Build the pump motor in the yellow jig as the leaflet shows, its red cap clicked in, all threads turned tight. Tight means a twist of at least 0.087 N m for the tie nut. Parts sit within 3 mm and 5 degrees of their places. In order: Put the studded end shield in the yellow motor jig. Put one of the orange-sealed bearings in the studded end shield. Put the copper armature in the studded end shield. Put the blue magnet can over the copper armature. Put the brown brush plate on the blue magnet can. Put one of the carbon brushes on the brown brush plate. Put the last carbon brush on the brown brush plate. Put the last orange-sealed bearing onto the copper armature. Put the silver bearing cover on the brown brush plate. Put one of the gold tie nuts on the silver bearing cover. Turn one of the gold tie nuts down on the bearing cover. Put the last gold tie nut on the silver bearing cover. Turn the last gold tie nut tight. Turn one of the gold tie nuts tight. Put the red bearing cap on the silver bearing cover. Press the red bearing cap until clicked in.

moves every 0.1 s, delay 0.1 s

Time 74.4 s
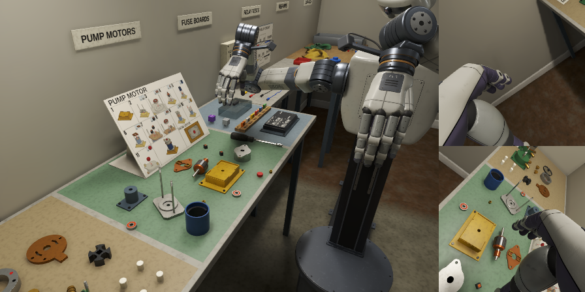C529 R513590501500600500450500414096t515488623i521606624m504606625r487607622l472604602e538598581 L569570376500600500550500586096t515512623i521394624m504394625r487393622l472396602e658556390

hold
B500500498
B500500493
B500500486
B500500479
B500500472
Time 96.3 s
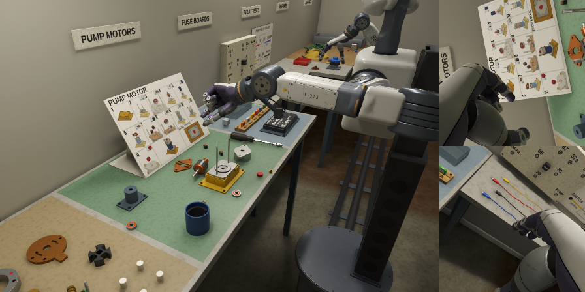C529 R648590648500600500414500551096t515488623i521606624m504606625r487607622l472604602e727598622 L486587446423562486518501402024t515481624i516428625m506457573r490460565l479461559e597559386

L449505466501482498500m500500501r500500501
L449511467501481498500t500501500
L453523470501481498500
L457533472501480498500
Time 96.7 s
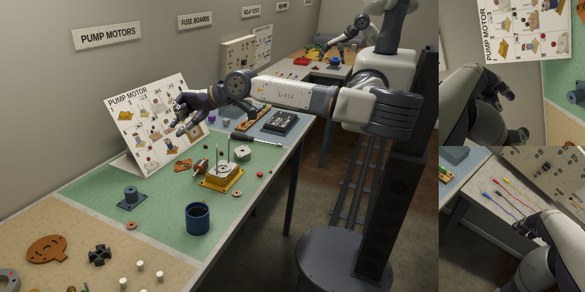C529 R648590648500600500414500551096t515488623i521606624m504606625r487607622l472604602e727598622 L467590433431565470541501409028t515483624i515424625m506456574r490460566l479461560e584559389

L463543477501481499500
L469549480501481499500
L473555484501482499500
L475556485501483498500
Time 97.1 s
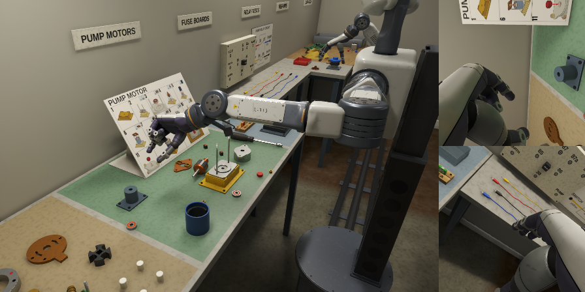C529 R648590648500600500414500551096t515488623i521606624m504606625r487607622l472604602e727598622 L454606424442568455562502422028t515483624i515424625m506456574r490460566l479461560e572566393

L476558486501483498500
L476557485501483499500
L476557485501483499500
L477554485501484499500
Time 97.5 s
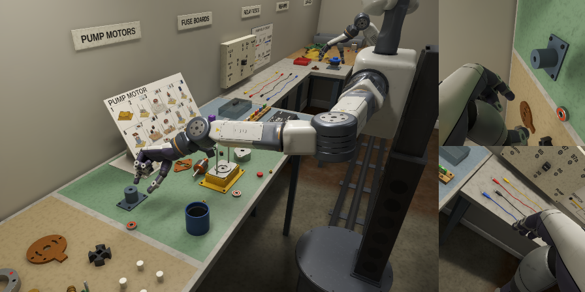C529 R648590648500600500414500551096t515488623i521606624m504606625r487607622l472604602e727598622 L445627418454570445578502438028t515483624i515424625m506456574r490460566l479461560e562577398

L482545487501489499500
L488534489
L495518493499499500500
hold
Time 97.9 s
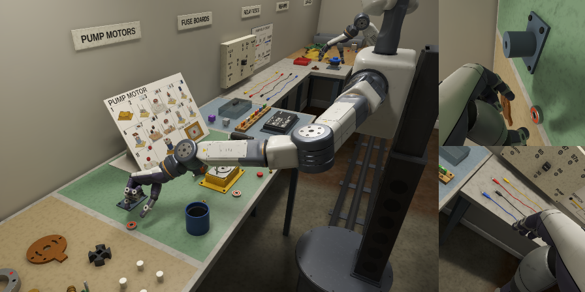C529 R647590648500600500414500551096t515488623i521606624m504606625r487607622l472604602e727598622 L439643413462571441585502448028t515483624i515424625m506456574r490460566l479461560e554588404

hold
L500500500500500500500
hold
L498504498
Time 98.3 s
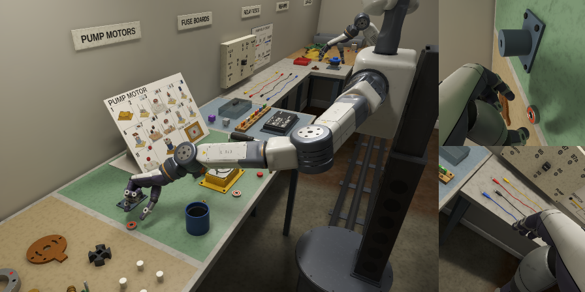C529 R648590648500600500414500551096t515488623i521606624m504606625r487607622l472604602e727598622 L439644412462571440585501448028t515483624i515424625m506456574r490460566l479461560e554589405

L497512495
L495519492
L495521491
L496516492
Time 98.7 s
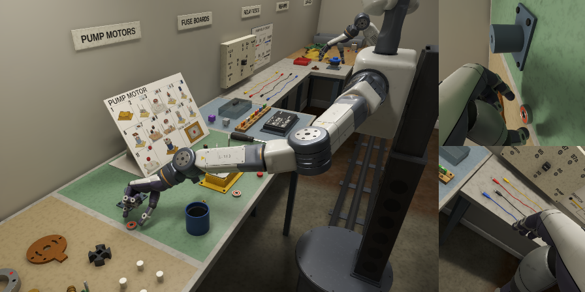C529 R648590648500600500414500551096t515488623i521606624m504606625r487607622l472604602e727598622 L438649410462571440585501448028t515483624i515424625m506456574r490460566l479461560e553591406

L498509496
hold
hold
hold
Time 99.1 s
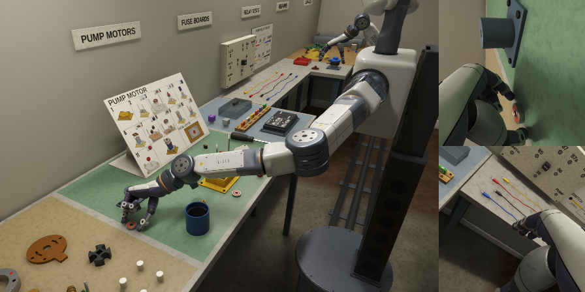C529 R648590648500600500414500551096t515488623i521606624m504606625r487607622l472604602e727598622 L437651409462571440585502448028t514482624i515424625m506456574r490460566l479461560e552593408

Lt502495500i500505500
hold
Li500505500
Lt501495500i500506500
hold
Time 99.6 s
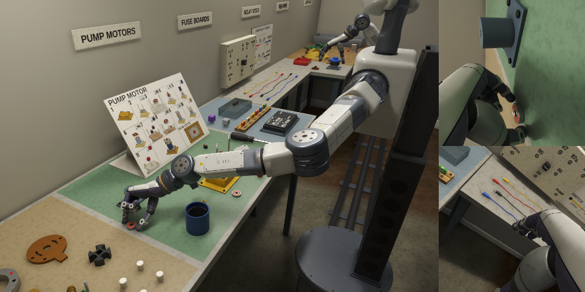C529 R648590648500600500414500551096t515488623i521606624m504606625r487607622l472604602e727598622 L437651409462571440585502448023t513479624i515427626m506457574r490460566l479461560e552593408

Li500506500
Lt502496500i501507500
Lt502496500i501507500
Lt502496500i501508499
